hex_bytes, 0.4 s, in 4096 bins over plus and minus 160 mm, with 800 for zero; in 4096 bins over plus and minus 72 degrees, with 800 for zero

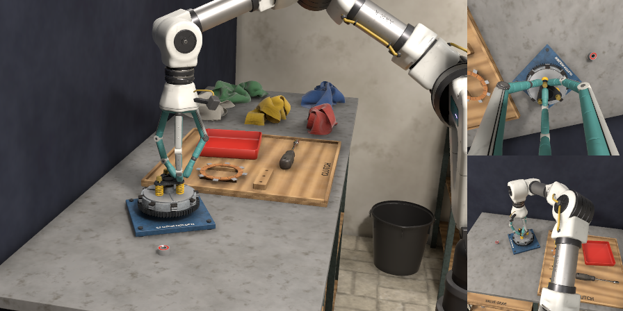R -102 503 1282, 0 100 0, -86 0 -52, 13, tips 0 -13 199, 11 6 199, -11 6 199. Base. Camera 609, 1 34 94, 100 -2 0

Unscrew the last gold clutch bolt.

8087FD808800800539F5E8007EE80E7FB7F88037FA80A803800800800
